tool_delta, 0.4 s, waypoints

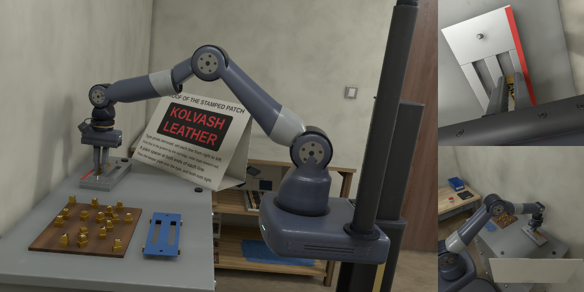R -327 389 1165, -1 100 -1, -100 -1 7, 11. Base. Camera 1379, 3 23 97, 99 -11 0

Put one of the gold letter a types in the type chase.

R499500501500500500497 B500500500
